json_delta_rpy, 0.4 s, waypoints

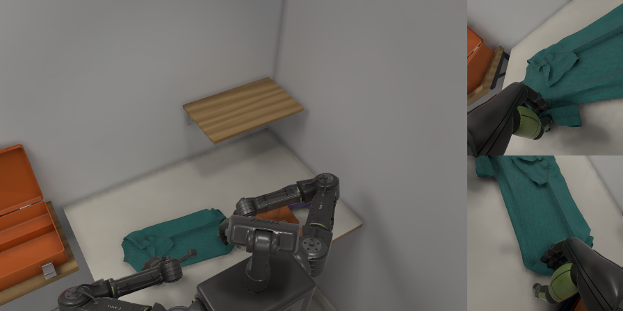R 362 -163 26, -29 -13 -95, 86 40 -32, 42, tips 15 19 124, 21 77 126, 4 75 125, -12 76 122, -28 77 109. L 381 137 15, 1 -1 -100, -98 -19 -1, 0, tips 17 -42 122, 21 -58 125, 4 -57 124, -13 -54 121, -28 -56 109. Base. Camera -413 401 1429, 59 -41 -70, -54 -84 5

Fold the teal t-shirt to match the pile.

{"right": {"position": {"x": -13.3, "y": -13.9, "z": 1.9}, "rotation": {"roll": 1.1, "pitch": -2.1, "yaw": -1.5}, "grip": 0.46, "thumb": {"thumb_x": 0.1, "thumb_y": -0.3, "thumb_z": 0.0}, "index": {"index_x": -1.0, "index_y": 0.6, "index_z": -0.5}, "middle": {"middle_x": 0.0, "middle_y": 1.0, "middle_z": 0.0}, "ring": {"ring_x": 0.0, "ring_y": 0.1, "ring_z": 0.0}, "little": {"little_x": 0.1, "little_y": 0.2, "little_z": 0.0}}, "left": {"position": {"x": -0.7, "y": 0.0, "z": -3.4}, "rotation": {"roll": 0.1, "pitch": 0.4, "yaw": 0.0}, "thumb": {"thumb_x": 0.9, "thumb_y": -11.9, "thumb_z": -5.0}, "index": {"index_x": -0.9, "index_y": 8.4, "index_z": -3.2}, "middle": {"middle_x": 0.4, "middle_y": 2.7, "middle_z": -1.1}, "ring": {"ring_x": 0.0, "ring_y": -0.3, "ring_z": 0.0}, "little": {"little_x": 0.1, "little_y": 0.0, "little_z": 0.0}}, "base": {"forward": -0.1, "left": 0.1, "turn_left": 0.0}}
